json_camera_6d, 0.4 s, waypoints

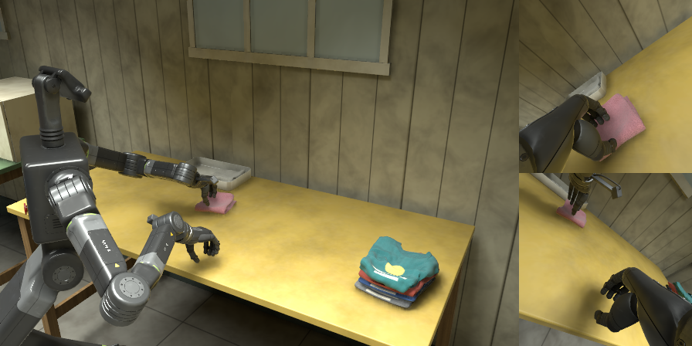R -185 264 1577, 12 85 51, 61 -47 64, 30, tips 15 24 125, 21 69 126, 4 69 125, -12 70 121, -27 72 109. L -194 101 1925, 11 80 59, -33 59 -74, 35, tips 15 -22 124, 21 -72 126, 4 -72 125, -13 -72 122, -28 -74 109. Base. Camera 905, -2 -92 -39
{"right": {"position": [-0.185, 0.264, 1.577], "rotation": [-0.784, -0.237, 0.574, 0.609, -0.473, 0.637], "gripper": 0.030, "thumb": [0.015, 0.024, 0.125], "index": [0.021, 0.069, 0.126], "middle": [0.004, 0.069, 0.125], "ring": [-0.012, 0.070, 0.121], "little": [-0.027, 0.072, 0.109]}, "left": {"position": [-0.194, 0.101, 1.925], "rotation": [0.937, 0.117, -0.329, -0.333, 0.586, -0.739], "gripper": 0.035, "thumb": [0.015, -0.022, 0.124], "index": [0.021, -0.072, 0.126], "middle": [0.004, -0.072, 0.125], "ring": [-0.013, -0.072, 0.122], "little": [-0.028, -0.074, 0.109]}, "base": [0.000, 0.000, 0.000]}

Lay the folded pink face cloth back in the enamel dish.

{"right": {"position": [-0.185, 0.264, 1.577], "rotation": [-0.784, -0.236, 0.574, 0.609, -0.472, 0.637], "gripper": 0.030, "thumb": [0.015, 0.025, 0.124], "index": [0.021, 0.069, 0.126], "middle": [0.004, 0.069, 0.125], "ring": [-0.012, 0.070, 0.121], "little": [-0.027, 0.071, 0.109]}, "left": {"position": [-0.193, 0.136, 1.938], "rotation": [0.940, 0.117, -0.320, -0.325, 0.594, -0.736], "gripper": 0.035, "thumb": [0.015, -0.022, 0.124], "index": [0.021, -0.072, 0.126], "middle": [0.004, -0.072, 0.125], "ring": [-0.013, -0.073, 0.122], "little": [-0.027, -0.075, 0.109]}, "base": [0.000, 0.000, 0.000]}
